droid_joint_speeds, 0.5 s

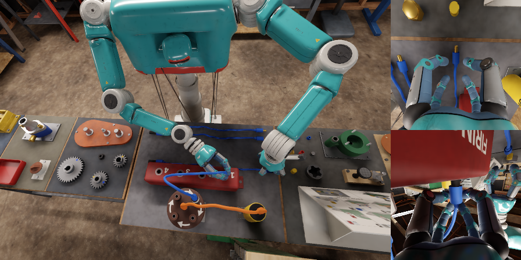R joints 56 3 -66 66 -10 -21 21, 543 188 963, 62 74 -25, -41 58 70, 16, tips 0 -19 122, 19 0 122, 0 10 122, -9 0 121. L joints 66 60 -77 87 78 -79 -94, 496 360 908, 1 15 -99, 73 68 11, 41, tips 0 27 123, 27 0 123, 0 -27 124, -27 0 123. Torso joints 513. Base. Camera 708 143 1628, -45 -9 -89, -5 100 -8

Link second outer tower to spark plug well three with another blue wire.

[-0.27, -0.14, 0.27, -0.02, -0.58, 0.01, 0.13, 0.99, 0.000, 0.000, 0.000, 0.000, 0.000, 0.000, 0.000, 0.000, 0.000, 0.000, 0.000, 0.000, -0.12, -0.13, -0.05, -0.15, -0.11, 0.15, -0.05, 0.75, 0.000, -0.010, 0.001, -0.012, 0.000, 0.000, 0.000, 0.012, 0.000, 0.012, 0.000, 0.000, 0.001, 0.000, 0.000, 0.000]
